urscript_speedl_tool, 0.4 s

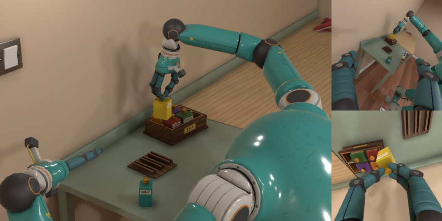R -1 723 1703, -14 98 15, -77 -1 -64, 7, tips 0 -13 146, 12 11 147, -12 12 147. L -214 617 1061, 19 27 94, 92 -38 -8, 126, tips 0 75 145, 12 -74 147, -12 -74 147. Base. Camera 918, 0 42 91, 100 -1 0

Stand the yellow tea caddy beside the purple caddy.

speedl(in_tool([-0.109, -0.212, 0.000, 0.07, 0.00, 0.33]), a=5) # right
rq_move(255) # right
set_thumb([0.000, 0.000, 0.000]) # right
set_index([0.000, 0.000, 0.000]) # right
set_middle([0.000, 0.000, 0.000]) # right
speedl(in_tool([0.000, 0.000, 0.000, 0.00, 0.00, 0.00]), a=5) # left
rq_move(0) # left
set_thumb([0.000, 0.000, 0.000]) # left
set_index([0.000, 0.000, 0.000]) # left
set_middle([0.000, 0.000, 0.000]) # left
set_base([0.000, 0.000, 0.000])
